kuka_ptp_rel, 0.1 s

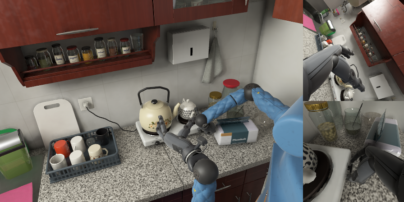R joints 100 56 -126 95 -114 89 22, 484 -505 43, 47 -31 -82, -77 -60 -22, 25, tips 17 18 123, 26 75 125, 6 44 75, -13 40 66. L joints 45 -8 -18 136 18 -82 107, 458 -3 470, 27 -95 17, -96 -25 11, 96, tips 17 13 122, 29 -106 123, 6 -107 125, -18 -107 121. Torso joints 424. Camera 203 601 950, 43 -74 -51, -88 -46 -8

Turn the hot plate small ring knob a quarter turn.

R: PTP_REL {A1 -0.62, A2 -2.26, A3 -0.62, A4 -1.85, A5 0.47, A6 2.23, A7 -0.65}
R: GRIP(24.9)
L: PTP_REL {A1 0.01, A2 -0.03, A3 -0.05, A4 0.03, A5 -0.05, A6 -0.04, A7 0.02}
